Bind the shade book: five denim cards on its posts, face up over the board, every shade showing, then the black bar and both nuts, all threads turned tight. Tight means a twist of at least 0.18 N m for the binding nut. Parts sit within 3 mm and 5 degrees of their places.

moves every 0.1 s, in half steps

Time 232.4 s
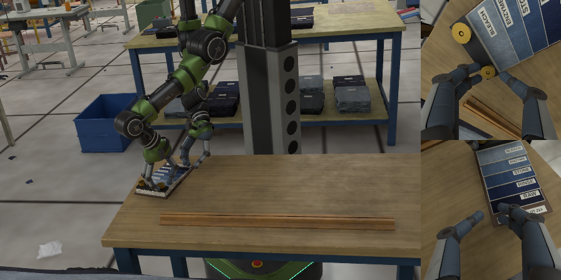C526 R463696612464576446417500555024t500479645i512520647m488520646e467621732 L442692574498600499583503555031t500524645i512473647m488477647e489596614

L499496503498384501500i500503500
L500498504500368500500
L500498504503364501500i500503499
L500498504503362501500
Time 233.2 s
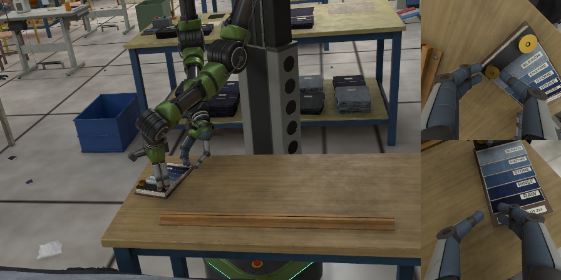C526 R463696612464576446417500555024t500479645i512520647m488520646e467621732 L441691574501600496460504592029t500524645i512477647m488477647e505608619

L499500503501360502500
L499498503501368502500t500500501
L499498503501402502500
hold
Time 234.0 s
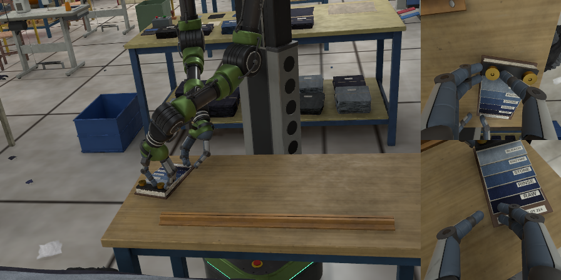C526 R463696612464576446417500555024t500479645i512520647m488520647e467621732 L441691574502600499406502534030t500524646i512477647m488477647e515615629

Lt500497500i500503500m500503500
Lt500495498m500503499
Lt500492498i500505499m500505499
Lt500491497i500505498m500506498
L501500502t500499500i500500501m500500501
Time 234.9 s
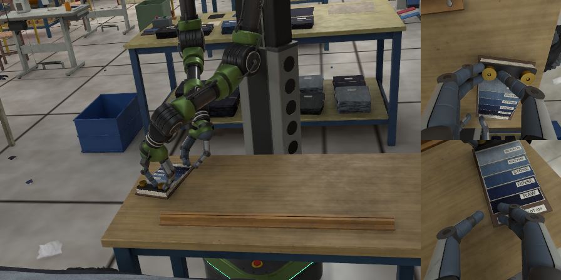C526 R463696612464576446417500555024t500479645i512520647m488520647e467621732 L440692575502600499406502534022t500519645i512480647m488480647e515614629

Rm500509503 Lt500503501
hold
Lt500504501
hold
Lt500499501i500505500m500504500
Lt500497501m500505500
Li500501500m500501500
Rm500509502 Lt500496500m500500499
Lt500495498i500507498m500507498
Lt500483492i500518494m500517494
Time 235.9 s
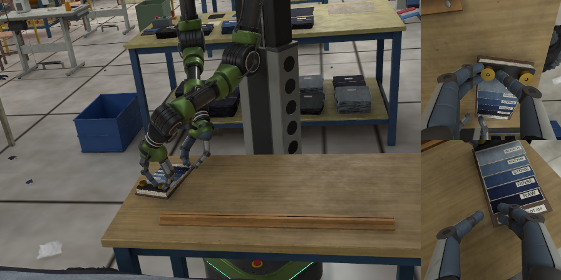C526 R463696612464576446417500555024t500479645i512520647m488520647e467621731 L440692575502600499406502534019t500516645i512480647m488480647e514614629

Lt500473484i500527488m500527489
Lt500470482i500528487m500528487
Lm500527488
Lt500472483
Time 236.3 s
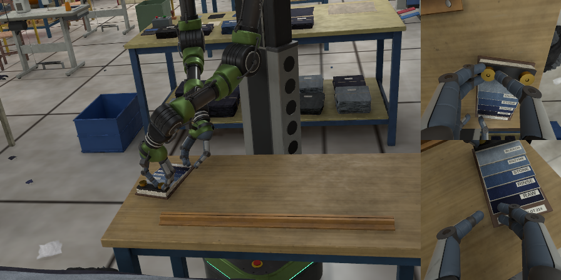C526 R463696611464576446417500555024t500479645i512520647m488520646e467621731 L440692574502600499406503534014t500514644i512483646m488482646e514614629

hold
hold
Rm500510503 L500502504500524500500
L500502504500550500500
L502502504500570500500
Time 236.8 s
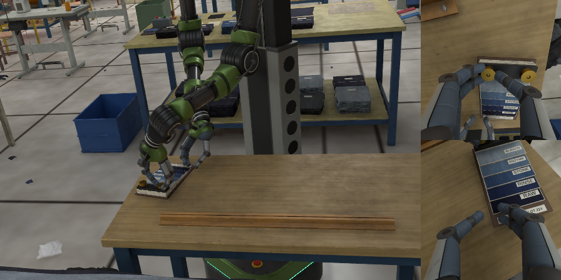C526 R463696611464576446417500555025t500479645i512520647m488520646e467621731 L440692575503600498412503547014t500514643i512482646m488483646e513614628

L502502504503580501500
L499502503503582501500
Rm500509503 L498502501503580501500m500523489
L498502501501560502500
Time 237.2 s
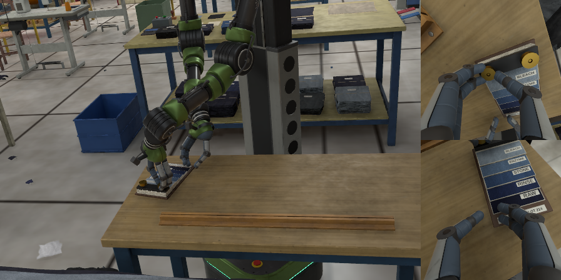C526 R463696611464576446417500555025t500479645i512520647m488520647e467621731 L441692575502600497438503578012t500513643i512482646m488486646e508610622

hold
hold
hold
hold
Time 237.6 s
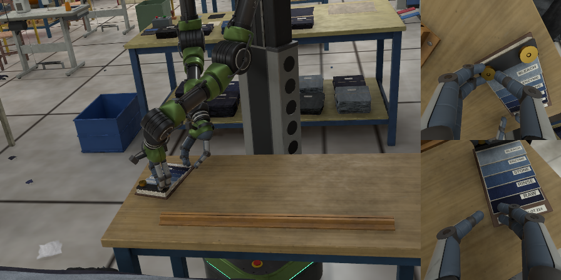C526 R463696611464576446417500555025t500479645i512520647m488520647e467621731 L441692575501600497446503584012t500513643i512482646m488486646e507609621

hold
Lt500486494i500515495m500511496
Lt500501500i500501500m500501500
Lt500501500i500499500m500499500
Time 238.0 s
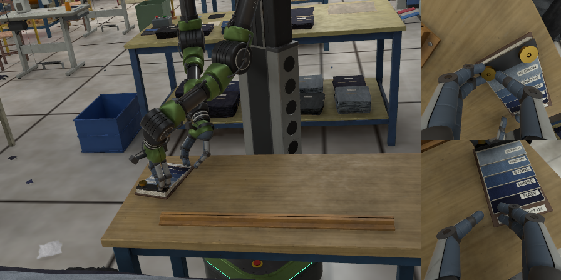C526 R463696611464576446417500555025t500479645i512520647m488520647e467621731 L441692575501600497446503584014t500515644i512482646m488485646e507609620

Lt500502500i500497500m500497500
L498502501t500503500i500496500m500496500
Lt500503500i500496500
Rm500508502 Lt500503500i500496500m500497500
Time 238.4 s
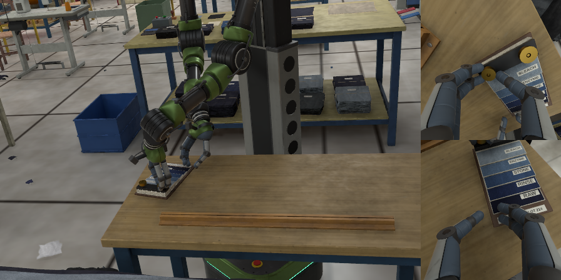C526 R463696611464576446417500555025t500479645i512520647m488520647e467621731 L440692575501600497447503585019t500517643i512479646m488482646e506609620

Lt500503500m500497500
Li500499500
hold
Li500501500
Lt500502501
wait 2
L501492502t500508502i500497500m500492501
L501484502500502500500t500511502m500491501
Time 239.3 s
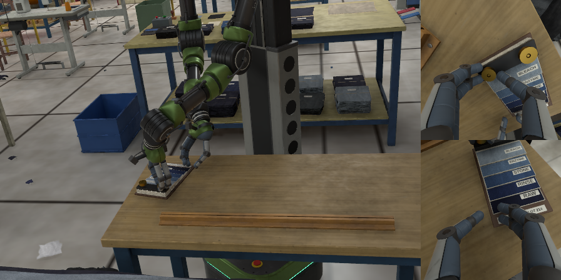C526 R463696611464576446417500555024t500479645i512520647m488520646e467621732 L440692575501600497447503585025t500520643i512477646m488479646e506609620

L501472502501512497500t500512503i500497501m500493501
L501464502501528497500t500504501m500498500
Rm500509503 L501468502501558497500t500499500m500501500
L501478502500588500500
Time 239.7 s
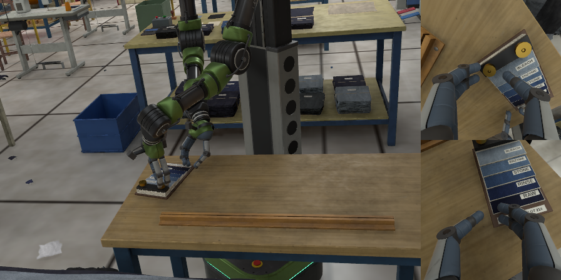C526 R463696611464576446417500555024t500479645i512520647m488520646e467621732 L441688575501600498458503591039t500529646i512474647m488473646e506608620

L501490502500612500500
L502496504502622499500t500499500
L502496504502626499500
L504496503504626498500
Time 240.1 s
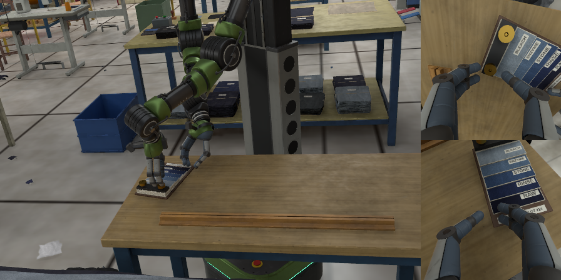C526 R463696611464576446417500555024t500479645i512520647m488520646e467621732 L441687575499600497518503598036t500527645i512474647m488474646e498602615

L502496504502628499500
L503496501502628499500
Rm500508503 L501498502502628499500
L503498501501628497500
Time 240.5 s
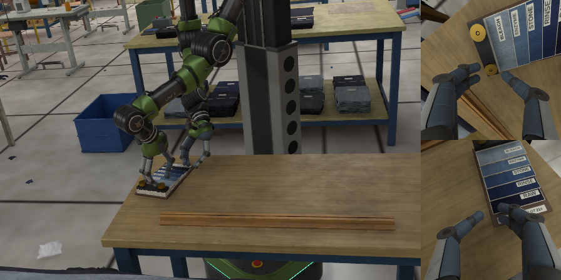C526 R463696611464576446417500555024t500479645i512520647m488520647e467621732 L441687574497600498577503564036t500527645i512474647m488474646e491599615

L501498502501628497500
L499498503499624498500
L482496509499602498500
L461494517499578498500
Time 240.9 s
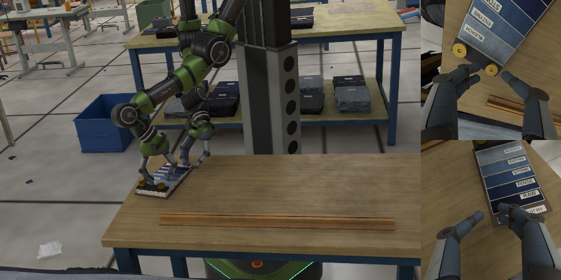C526 R463696611464576446417500555024t500479645i512520647m488520647e467621732 L441687574497600500599503511036t500527645i512474647m488474646e491601620

Rm500509503 L445492525499560498500
L436492528500552500500
L434492528500548500500
L437492527500542500500
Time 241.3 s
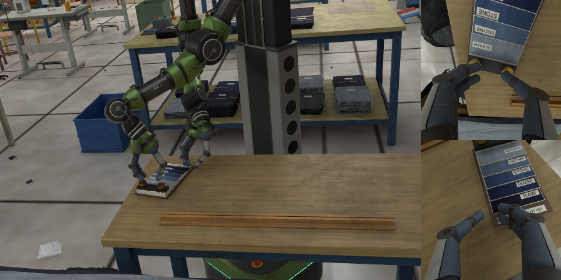C526 R463696611464576446417500555024t500479645i512520647m488520647e467621732 L431686578498600501596503473036t500527645i512474647m488474646e486598623

L455494522500530500500
hold
hold
L498498501
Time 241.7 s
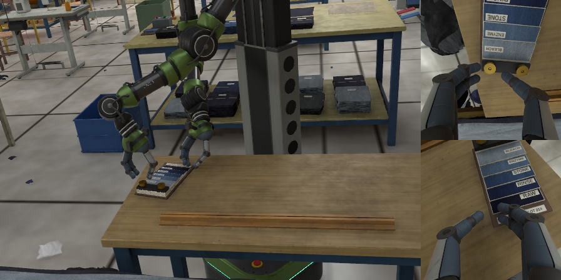C526 R463696612464576446417500555024t500479645i512520647m488520647e467621732 L426685581498600501592502461036t500527645i512474647m488474646e481595624

hold
hold
R501508506m500509502
L501498502e503508501
Re501516506 Le506522504
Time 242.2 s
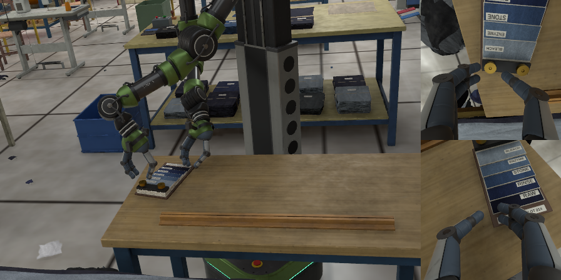C526 R463696611464576446417500555024t500479645i512520647m488520647e467621732 L425685581498600501592503460036t500527645i512474647m488474646e481595624

Re500526509 Le512538505
Re499532512 Le512544505
L501498502e509538504
Le505524502
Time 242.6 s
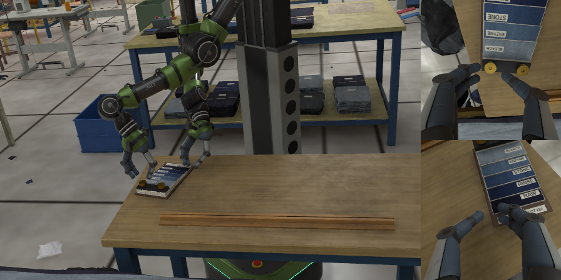C526 R463696611464576446417500555025t500479645i512520647m488520647e467625733 L426685581498600501592503460036t500527645i512474647m488474646e483602625

hold
hold
hold
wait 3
L501510502t500498500i500502500m500501500
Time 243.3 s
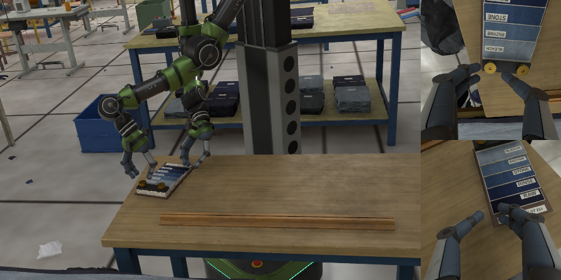C526 R463696611464576446417500555025t500479645i512520647m488520647e467626734 L426685581498600501592503461036t500527645i512474647m488474646e484603625

L503520501500502500500t500494498i500505498m500504499
L503524501t500498500i500502500m500501500
L503524501t500494498i500506498m500505499
L502522499t500500501i500500501m500500501
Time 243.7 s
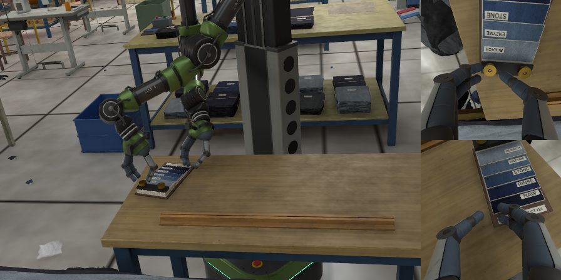C526 R463696611464576446417500555025t500479645i512520647m488520647e467626734 L426688581498600501592503460030t500523645i512477646m488476646e483602624

L503520501t500502501i500499501
Rm500508503 Li500497501
L501506502
hold
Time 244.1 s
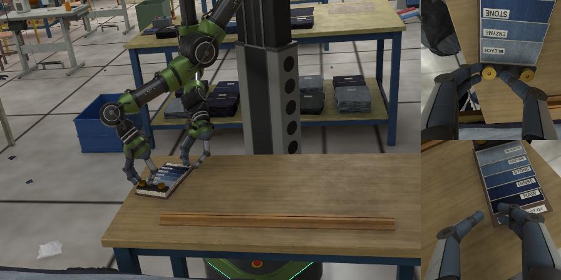C526 R463696611464576446417500555025t500479645i512520647m488520647e467626734 L426691580498600501592503460032t500525645i512477647m488476647e481601624

hold
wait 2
Rm500508502 Lt500499500i500501500m500502500
Lt500495499i500504499m500504499
Lt500499500i500501500m500501500
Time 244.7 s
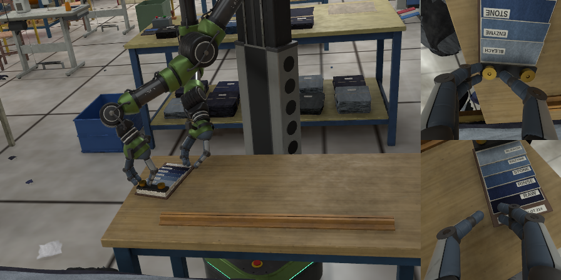C526 R463696611464576446417500555025t500479645i512520647m488520647e467626734 L426691580498600501592503460028t500523645i512478646m488478647e481600624

Lt500496499i500504499m500503499
Lt500499500i500502500m500502500
Lt500497500
Lt500495499i500504499m500504499
Lt500499500i500501500m500501500
L501502502t500501500i500500501
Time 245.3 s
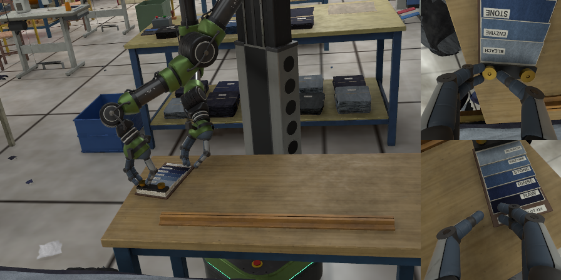C526 R463696611464576446417500555025t500479645i512520647m488520647e467626734 L426691580498600501592503460020t500519645i512481646m488481646e481600624

L501506502t500503501m500499501
L501506502t500502501
L501504502
Rm500507502
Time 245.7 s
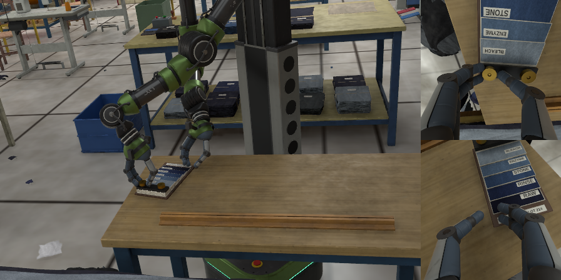C526 R463696611464576446417500555025t500479645i512520647m488520647e467626734 L426692580498600501592502460024t500521645i512480647m488480647e480599623

hold
hold
Lt500497501i500505500m500505500
Lt500496501i500506500
Lt500495500i500506500m500506500
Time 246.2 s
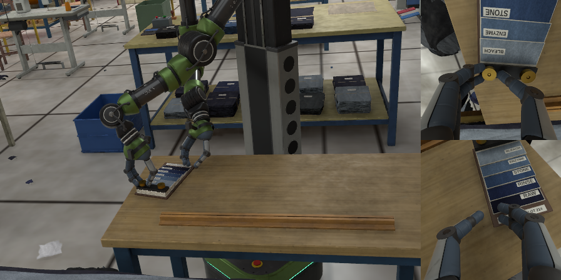C526 R463696611464576446417500555025t500479645i512520647m488520647e467626734 L426692580498600501592502460020t500520646i512482647m488482647e480599623

Lt500494499i500501499m500501499
Lt500493497i500507497m500506497
Lt500482492i500516494m500515494
Lt500474486i500524489m500523490
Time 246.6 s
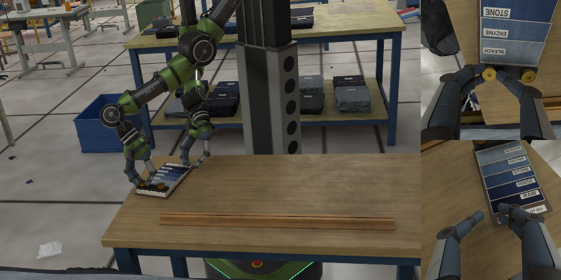C526 R463696611464576446417500555024t500479645i512520647m488520647e467626734 L426692580498600501592502460015t500516645i512484647m488484646e480599623

Lt500471484i500526488m500525489
Lt500472484m500523489
Lt500473485i500524489
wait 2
L501500502500522500500
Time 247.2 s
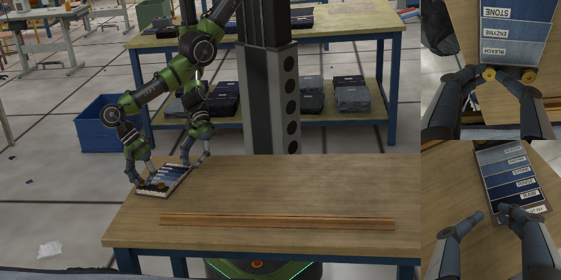C526 R463696611464576446417500555024t500479645i512520647m488520647e467626734 L426692580498600501591503460013t500515644i512485646m488486646e480599623

Rm500507501 L501500502500542500500
L501500502500560500500
L501500502500564500500
R501508506m500507502 L501500502497550499500i500525488
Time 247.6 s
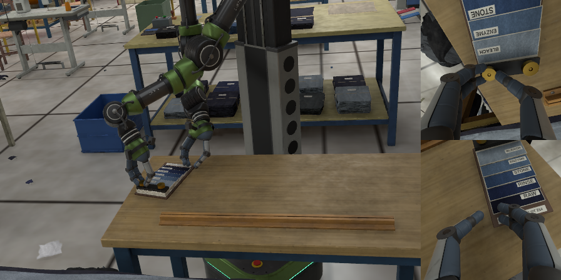C526 R463696611464576446417500555025t500479645i512520647m488520646e467626734 L425692580498600503577503436013t500515644i512484646m488486646e485604626

L501500502497532499500
hold
hold
hold
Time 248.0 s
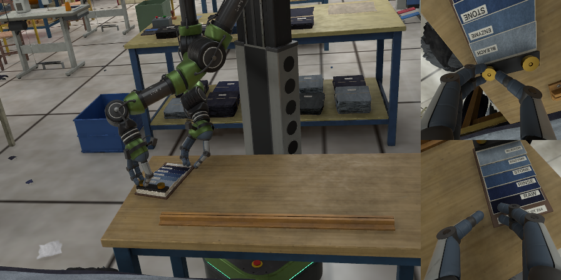C526 R463696611464576446417500555025t500479645i512520647m488520646e467626733 L425692580498600502571503429013t500515644i512484646m488486646e487606628

hold
Rm500506503 Lt500479490i500520492m500517493
Lt500492497i500507498m500506498
Lt500501500i500499500m500499500
Lt500502500i500498500m500498500
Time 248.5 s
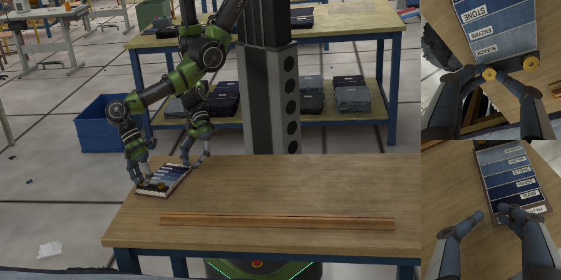C526 R463696612464576446417500555024t500479645i512520647m488520646e467626734 L425692580498600502570503429016t500517645i512483647m488485646e487606628

Lt500503500i500497500m500497500
Lt500504500i500496500m500496500
Lt500507500i500493500m500492500
Lt500509501i500492500m500492500
Lt500509501i500492500m500493500
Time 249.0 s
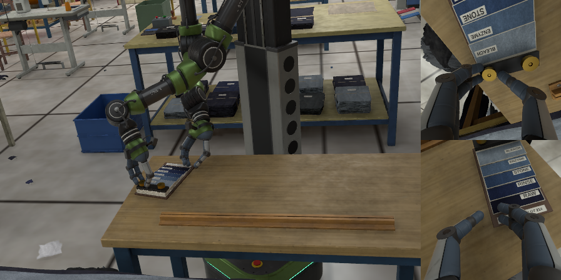C526 R463696612464576446417500555024t500479645i512520647m488520647e467626734 L426692581498600502570502429028t500522644i512477646m488478646e487607628

Lt500508501i500497500m500498500
Lt500506501i500501500
Rm500507503
Lt500504501
Lt500503501
Lt500502502
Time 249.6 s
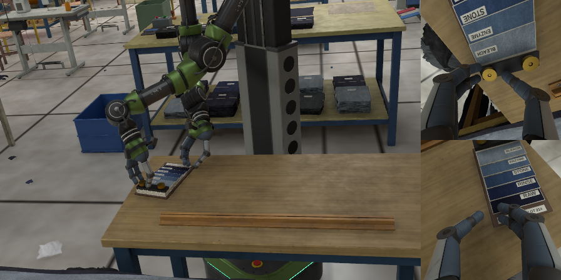C526 R463696612464576446417500555024t500479645i512520647m488520647e467626734 L425692581499600501570502428035t500528645i512476646m488475646e487607628

hold
Rm500507502
R501506506t500496500i500504500m500511502 L502500499t500508501i500494500m500495500
R500490509t500488500i500512500m500521501 L502488499501500502500t500518500i500486500m500486500
R501470515t500483500i500518499m500530499 L506474499500500504500t500526499i500482500m500482500
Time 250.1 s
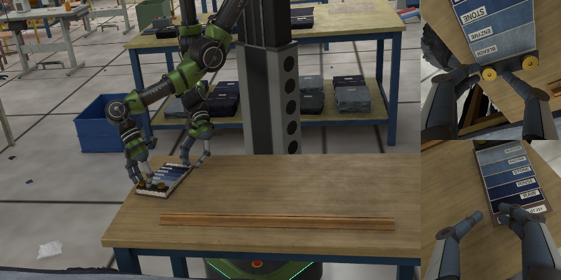C526 R463695612464576446417500555031t500475646i512523647m488523647e467626734 L426692580499600501570502428045t500533646i512471646m488471646e487607628

R502454539m500530498 L514464497495500512500t500523498
R504444567i500509500m500511498 L527458496488500521500t500505499
R506448598m500496499 L544460494481500529500t500495500
R507450613i500501500m500490500 L555464493478500536500
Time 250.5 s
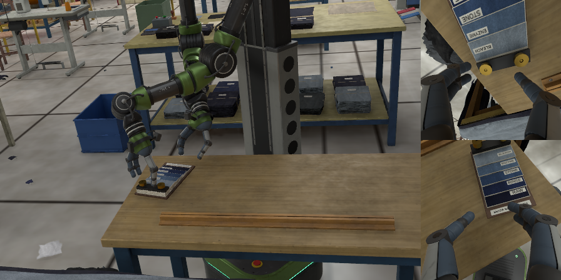C526 R463688620465577446417500555064t500462645i512538647m488547646e467626744 L428686579490599497570505428074t500549645i512458646m488458646e498614633

R505454618t500499500 L562470489475500539500t500495500
R504458616m500495501 L563474487475500539500
R502464604 L564478484473500540500
R502472584 L562478485473500540500
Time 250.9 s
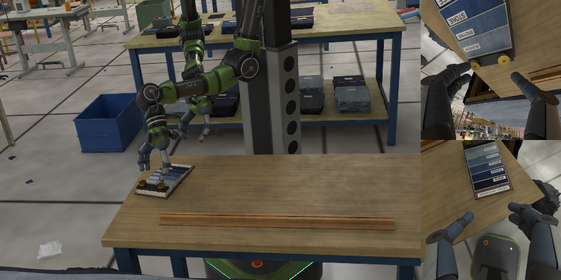C526 R464682638465577446417500555060t500461645i512538646m488539647e466623762 L437682577470594484568510427070t500544645i512458646m488457646e517623641

R503480555m500499500 L561474488475500539500
L555470489476500537500
L545468491479500530500
L535472494485500523500
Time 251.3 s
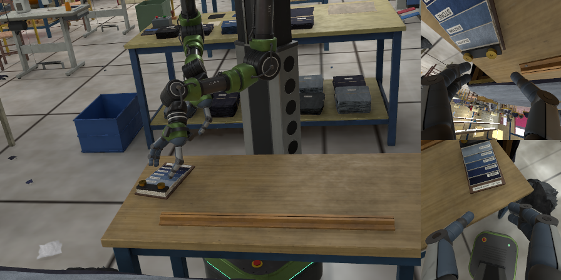C526 R464679645464576446417500555060t500461645i512538646m488538647e465621769 L445677575452583472566513426070t500544645i512458646m488457646e533626650

L521480496490500516500
hold
hold
R501500502
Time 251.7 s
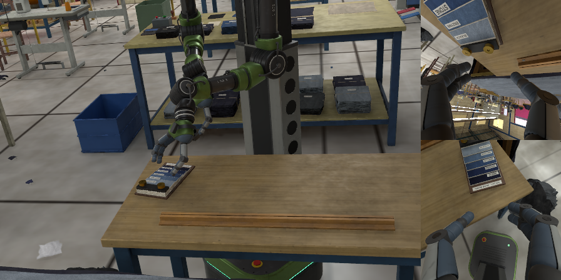C526 R464679645464576446417500555060t500461645i512538646m488538647e465621769 L448675574446579469565515425070t500544645i512458646m488457646e538626653

hold
R501500502
hold
hold
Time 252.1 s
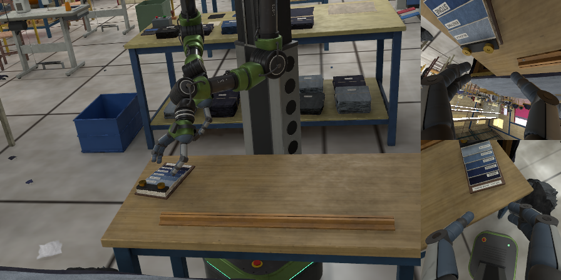C526 R464679645464576446417500555060t500461645i512538646m488538647e465621769 L448675574446578469565515425070t500544645i512458646m488457646e538626653

hold
hold
hold
hold
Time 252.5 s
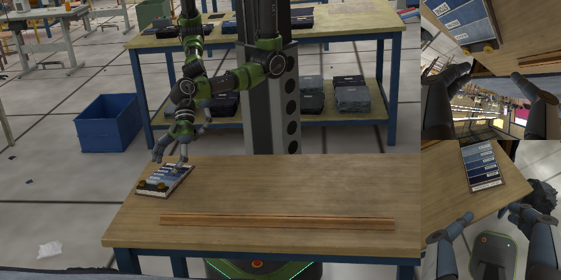C526 R464679645464576446417500555060t500461645i512538646m488538647e465621769 L448675574446578469565515425070t500544645i512458646m488457646e538626653

done
